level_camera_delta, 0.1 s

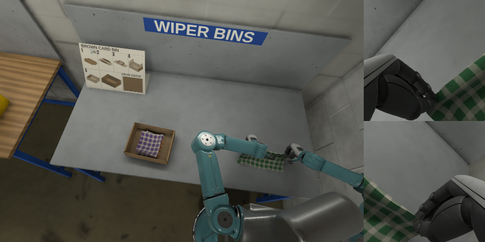R 664 1066 320, -2 100 -7, 21 8 98, 0, tips 15 42 122, 20 56 125, 5 57 124. L 438 1066 369, -2 100 -7, -21 -7 -98, 0, tips 15 -46 122, 22 -52 124, 3 -54 125. Base. Camera 1978, 4 90 44, 100 -5 0

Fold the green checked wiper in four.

R502509513499500500501t502514494i500489496m499496498 L502509513498500500500t502486494i498510495m501505498 B500500500
